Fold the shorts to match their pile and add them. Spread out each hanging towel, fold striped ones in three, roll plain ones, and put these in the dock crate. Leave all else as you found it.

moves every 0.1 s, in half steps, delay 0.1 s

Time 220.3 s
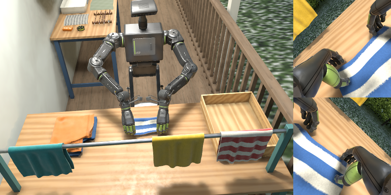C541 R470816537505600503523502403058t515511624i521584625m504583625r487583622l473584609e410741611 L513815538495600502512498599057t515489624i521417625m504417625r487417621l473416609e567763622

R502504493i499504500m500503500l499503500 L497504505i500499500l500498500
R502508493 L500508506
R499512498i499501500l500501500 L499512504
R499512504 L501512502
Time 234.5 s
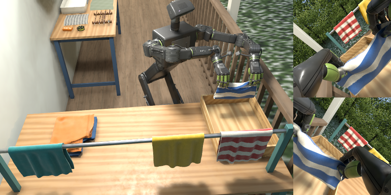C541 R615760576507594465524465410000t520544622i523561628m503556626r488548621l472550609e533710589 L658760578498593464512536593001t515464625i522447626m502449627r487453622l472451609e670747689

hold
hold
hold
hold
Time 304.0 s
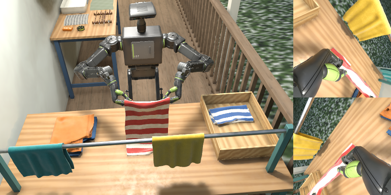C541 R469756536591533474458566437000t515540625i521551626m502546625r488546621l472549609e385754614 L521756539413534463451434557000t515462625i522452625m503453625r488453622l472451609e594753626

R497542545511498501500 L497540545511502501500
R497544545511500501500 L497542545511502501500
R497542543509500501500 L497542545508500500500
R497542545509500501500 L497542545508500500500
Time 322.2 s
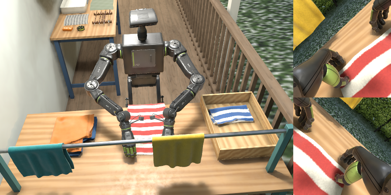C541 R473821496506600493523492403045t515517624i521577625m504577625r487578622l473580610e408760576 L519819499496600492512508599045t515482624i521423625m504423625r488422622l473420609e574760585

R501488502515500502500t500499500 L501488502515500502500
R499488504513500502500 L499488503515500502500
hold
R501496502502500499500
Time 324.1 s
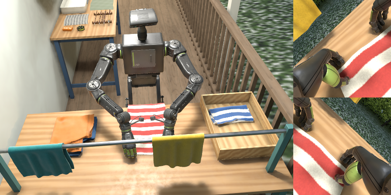C541 R473822497505600502523501403046t515517624i521577625m504577625r487578622l473580610e411760575 L519821500495600502511499599045t515483624i521423625m504423625r488422622l473420609e571759584

R499504503 L499504504
R499506503 L501504502
L501506502
R499506503 L501506502t500501501
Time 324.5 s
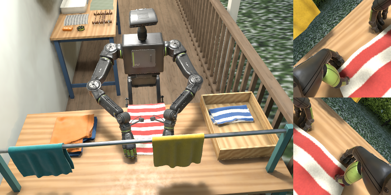C541 R473823497505600502523501403046t515517624i521577625m504577625r487578622l473580610e412760575 L519822500495600501511499599045t515483624i521423625m504423625r488422622l473420609e571760584

L501508502
R501508502t499499500
hold
L501506504
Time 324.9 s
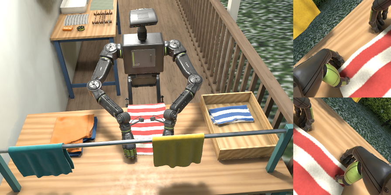C541 R473823497505600502523501403046t515516624i521577625m504577625r487578622l473580610e412760575 L519822500495600502511499599045t515483625i521423625m504423625r488422622l473420609e570760583

Lt500501500
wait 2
R497506505t500505500i500495500m500495500r500495500l500497500 Lt500495500i500505500m500504500r500505500l500504500
R498506507 L500506508
R497506509i500495500m500495500r500495500 L501506510m500505500r500505500l500504500
R497506509t500504500i500495500m500495500r500495500l500497500 L503506510t500495500i500504500m500505500r500505500l500504500
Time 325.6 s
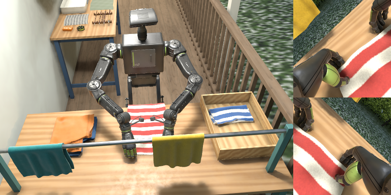C541 R473823498505600502523501403039t515518624i521573625m504573625r487574622l473577610e411760575 L518822501495600502511499599039t514481624i521427625m504426625r488426622l473424609e571760584

R496506508t500504500i500495500m500495500r500495500 L502506508t501496500i500504500m500505500r500505500l500504500
R499508509i500495500m500495500r500495500l500497500 L500506508t500496500i500504500m500505500r500505500l500504500
R499508509t500503500i500495500m500495500r500495500l500497500 L500506508t500496500i500504500m500505500r500505500l500505500
R497506509t500503500i500495500m500495500r500495500l500496500 L500506508t500496500i500504500m500505500r500505500l500505500
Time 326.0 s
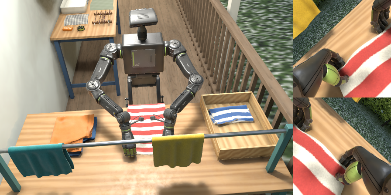C541 R473823499505600502523501403029t514523624i521568625m504567625r487568622l472574610e410760575 L519822502495600502511499599029t514476624i521431625m504432625r488432622l472428609e572760584

R497506509t501503501i500495500m500495500r500495500l500496500 L502506508t501496500i500504500m500505500r500505500l500505500
R497508509t500502501i500495500m500495500r500495500l500496500 L503506510t501496500i500504500m500505500r500505500l500505500
R497508509t500502501i500495500m500495500r500495500l500495500 L503506510t501496500i500505500m500505500r500505500l500505500
R497508509t500503500i500494500m500495500r500495500l500495500 L503506510t500496500i500505500m500505500r500505500l500506500
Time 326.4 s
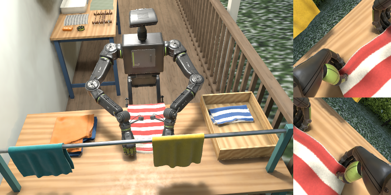C541 R472823500505600502523501403018t515528624i521562626m504561625r487562622l472569610e409760576 L519822503495600502511499599019t515471624i521436625m504438625r488438622l472435609e573760585

R497508509t500503500i500494500m500495500r500495500l500494500 L500506508t500497500i500505500m500505500r500506500l500506500
R497508509t500503501i500494500m500495500r500495500l500494499 L500506508t500497500i500505500m500505500r500506500l500506500
R497506509t500502501i500494500m500495500r500495500l500494499 L500506508t500497500i500505500m500505500r500506500l500506500
R497506509t500503501i500493500m500495500r500495500l500494500 L503506510t500497501i500506500m500505500r500506500l500506500
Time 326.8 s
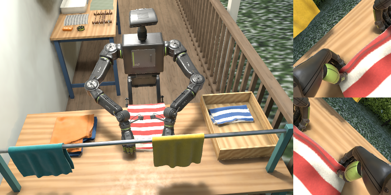C541 R472823501505600502523501403007t515533624i521555626m504555626r487555622l472562609e408760576 L519822504495600502511499599009t515467624i521441626m504444625r488445622l472442610e574760585

R497508509t500504500i500492498m500494499r500494500 L503506510t500497501i500507500m500506500r500506500l500506500
R497508509t500505500m500493499r500494500l500495500 L504506511t500496500i500508499m500506499r500505500l501506500
R497508509t500503499i500495498m500498499l500493500 Lt500498500i499509498m500507499
Rt501518494i499488496m501495497l500492500 L502508508t500490497i499508497m501504498
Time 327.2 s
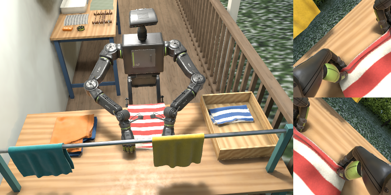C541 R472822502505600502524500403003t515533625i521552626m503551627r487549622l472556609e407760576 L519821505494600501511499599003t516465625i522446627m503448626r487452622l472449610e575760586

Rt503532486i497481491m501490494 Lt502476491i498515494m501507496
Rt505541479i496476488m501487493 Lt504463482i498522490m501511494
Lt505460479i497524488m501512493
Lt505461479
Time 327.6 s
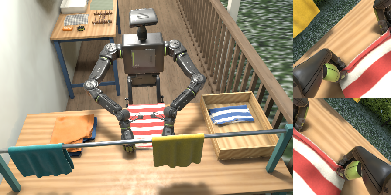C541 R472823503505600502523501403000t516536624i523552626m501550625r487547622l472549609e407760577 L519822506494600501511499599000t515463624i521447626m502449626r487453622l473451610e575761586

Rt504539479i495474487 Li498524488
Lt505461479m503512494
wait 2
R497494503498500501500 L503494503499500498500i497525488
R497480505496500501500 L504480505496500499500
R500462506492500500500 L504460505491500499500
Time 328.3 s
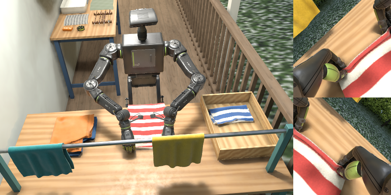C541 R472822503505600501524500403000t516536624i522552626m501550625r487547622l472549609e406760577 L519821506495600501512499599000t516463624i521447626m502450626r487453622l473451610e576760586

R501446510487500500500t504539479 L503444510489500497500t505460479
R499442517487500498500 L503440516487500498500
R498446521485500498500 L502444520485500498500m503513493
R499454532483500499500 L503452529481500500500
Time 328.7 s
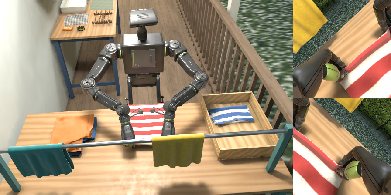C541 R472810505506599490523489403000t516536624i522552626m501550625r487547622l472549609e400757578 L519808508496599490512510599000t516463625i521447626m502449626r487453622l473451610e582756588

R499462542481502500500t504539479e467494515 L502462541480500498500e534494521
R499474551481500500500e467498516 L500474552483500499500e534498523
R496480556484500501500 L499480557485500498500e531506524
R496488560487500500500 L498488559487500498500e526510523
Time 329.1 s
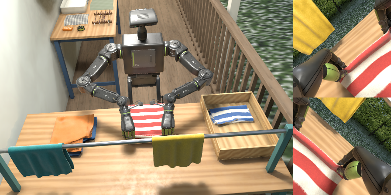C541 R472804513506597478523477405000t516537624i523553626m501550625r487547622l472549609e393756582 L519802516497597478512522597000t516462625i522447626m503449626r487453622l473451610e590756593

R498490559487500500500 L498490559487500500500e524508522
R498496559487500500500 L498496559487500500500e522512523
R498500559485500500500 L498500559485500498500e520516523
R496506560485500500500 L498504559485500498500
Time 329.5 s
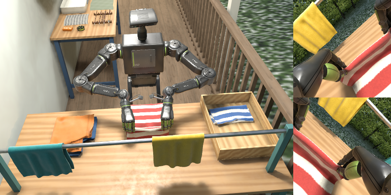C541 R471802526506595468523467408000t516537624i523553626m501550626r487547622l472549609e387759587 L519801528497595468512533594000t516462624i522447627m503449626r487453622l473451610e595759598

R498512559487500500500 L499512559487500498500
R496518556487500500500m504488494 L499518557489500499500
R498522555487500500500 L498522555487500500500
R498526553487500500500 L498526553487500498500
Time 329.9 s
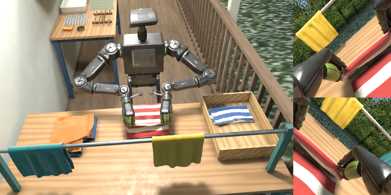C541 R471805538507591458522458412000t516537624i523553626m501550626r487547622l472549609e385766591 L518804540498591458512542590000t516462624i522447627m503449626r487453622l473451610e597765604

R498528553487498500500 L498528553487500498500e504530520
R497528551489498499500 L500528552489500499500e504526520
R497530551491500499500e499528517 L499530551491500499500e502528520
R498534549492500500500e501528516 L498534549491500499500e500530521
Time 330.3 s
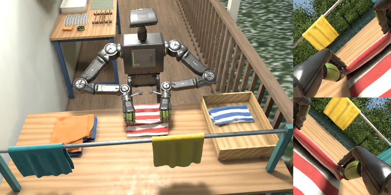C541 R471811548508587451522450416000t516537624i523553627m501550626r487547622l472549609e384773596 L518810551498587450512550586000t516461624i522446627m503449627r487453622l473451610e598772608

R499536544492500500500e503530518 L499536544494500500500
R499530532494500500500 L500530534496500499500
R498524521496500499500 L501522523496500499500
R500512513 L500512513
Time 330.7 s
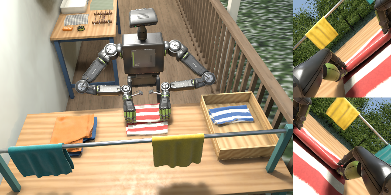C541 R471818556508584446522446419000t516537624i523553627m501550626r487547622l472549609e385778599 L518817559499584446513554583000t516461624i522446627m503449627r487453622l473451610e597777611

R501490496 L501494502500500500500
hold
hold
hold
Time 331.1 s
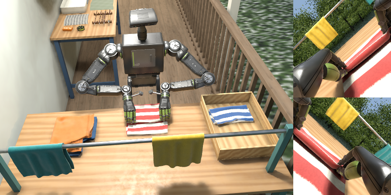C541 R471818556508584446522445419000t516537624i523553627m501550626r487547622l472549609e385778599 L518816559499584446513554584000t517461624i522446627m503450626r487453622l473451610e598776611

hold
Rt504538480
R498498501504500501500t503532485i496478490m503492495r500503500l500503500 L500498500502500499500t502468484i498521491m502508495r500497500l499497500
R500498500506500500500t500513495i498496498m502502498r500508500l499509501 L500498500506500500500t500488494i499503498m501496498r500492500l499492500
R500496500511500501500t499494500i499510499m501513500r499518500l500519500 L500496500511500501500t498508499i500490499m500486499r499483500l498482501
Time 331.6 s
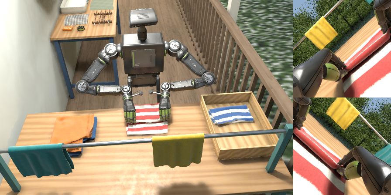C541 R471818556508585448522448418001t517538624i523554627m502552626r487550622l472552610e385777598 L518816559499585448513552585000t517461624i520445627m504448626r487450622l472448610e598776611

R500496500515500502500t498488500m501517500r500515500 L501496502515500502500t498513500i501487499r500486500l500483500
R500496500517500501500t498485500i499515498m502515499r501508499l501510499 L500496500517500501500t498515501i501486498m500486500r501492499l501489499
R501496502519500500500t499490500i499510499m501508499r501506500l501506499 L500496500518500503500i500491499m500492500r501493500l501494499
R501494502519500500500t500497501i499505500m501501500 L498496501518500503500t500503500i500498500m500497500r500495500
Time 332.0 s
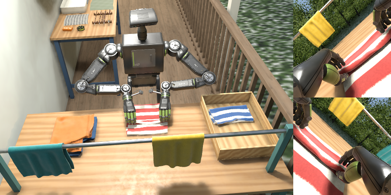C541 R471818556507591459522459412029t514525624i521569625m504569625r488564621l472568609e384775597 L518816559498591459512541590029t515475624i521431625m504432625r488436621l472431609e598773610

R501496502517500501500i500499500 L498496501515500502500t500499500
R502496499517500501500t500502500e502482487 L498498501517500501500
R502498499519500500500 L500496500517500501500i500501500
R500496500515500500500t500501500 L500496500515500502500i500501500
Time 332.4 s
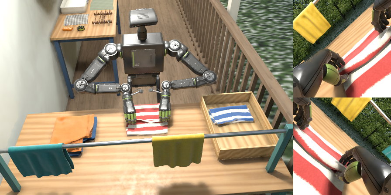C541 R471818556506596472523471407027t515526624i521568625m504568626r488568622l473571609e385771594 L518816559497596471512529595028t515474624i521432625m504432625r488432622l472430609e598770608

R501496502511500501500 L500498500511500501500
R501496502506500500500 L500496500506500500500
hold
hold
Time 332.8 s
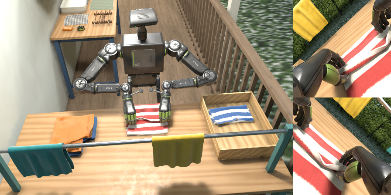C541 R471817556507597477523477405027t515526625i521568625m504568626r488568622l473571609e385770594 L518816559496597477512524596027t515474624i521432625m504432625r487432622l472430609e598769607

hold
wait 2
R498500501
hold
hold
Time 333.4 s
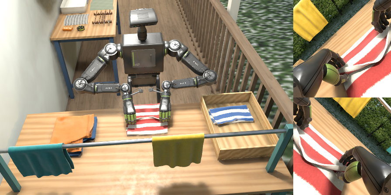C541 R471818556507597477523476406027t515526625i521568625m504568626r488568622l473571609e384770594 L518816559496597476512524596027t515474624i521432625m504432625r487432622l472430609e598769607

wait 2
B495500500
B483500500
B469501500
L500494513498500501500 B458501501
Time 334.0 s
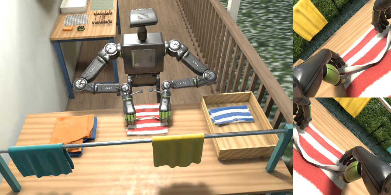C541 R470818560506597478523477405027t515526625i521568625m504568626r488568622l473571609e384770601 L518817563496597477512523597027t515474624i521432625m504432625r487432622l472430609e598769614

B448501501
B441501501
L499498498 B438501500
B439501500
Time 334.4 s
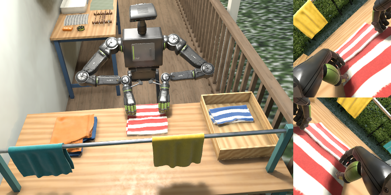C541 R470818584507597477523476406027t515526625i521568625m504568626r488568622l473571609e383770625 L517816587496597476511524596027t515474624i521432625m504432625r487432622l472430609e597769639

B444501500
B451501501
L499500498 B461500501
B473500500
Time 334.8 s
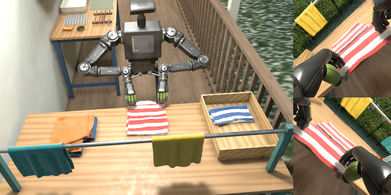C541 R469817610507597477523476406027t515526625i521568625m504568626r488568622l473571609e382770646 L516816613496597476511524596027t515474624i521432625m504432625r487432622l472430609e596769660

B487500500
R500502494
hold
hold
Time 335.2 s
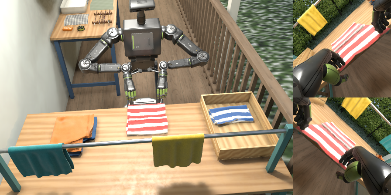C541 R469818612507597477523476406027t515526625i521568625m504568626r488568622l473571609e382770650 L516816616496597476511524596027t515474624i521432625m504432625r487432622l472430609e596769664

hold
hold
hold
hold
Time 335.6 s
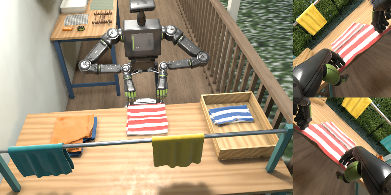C541 R469817612507597477523476406027t515526625i521568625m504568626r488568622l473571609e382770649 L516816615496597476511524596027t515474624i521432625m504432625r487432622l472430609e596769664

hold
R501502502494500500500t500492500i500508501m500508500r500509500l500508500 L501502502494500500500t500508500i500492500m500492500r500492500l500492500
R502506506487500500500t500491500m500509500 L500506506489500499500i500491500m500491500r500491500
R503510510483500499500i500507500 L499510511483500499500t500507500
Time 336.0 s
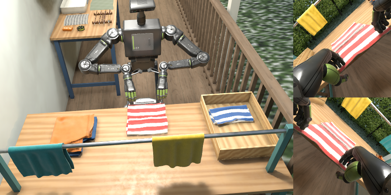C541 R469818612507596473523472407038t515520625i521574626m504574626r488574622l472577609e382772650 L516817616496596473511528595038t515480624i521426626m504426625r487426622l472424609e596770665

R504514511479500498500 L500512508477500499500
R503514510474500498500 L500516508474500498500
R504514507475500499500 L500516506474500498500
R504514507475500499500 L500514506474500498500
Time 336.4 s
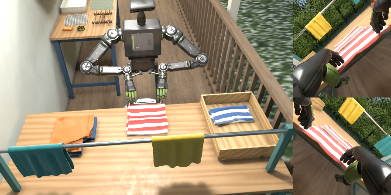C541 R469821613508591459522458412044t515517625i521576625m504577626r488577622l473578609e383778654 L516820616497591458512542590044t515482624i521423625m504423625r487423622l472422609e596777669

R504514507474500498500e508524512 L500512506474500498500
R502512506474500498500e507520510 L500512506477500499500
R501510504475500499500 L499510504477500499500e494518508
R501510504475500499500 L501510502474500498500e492518507
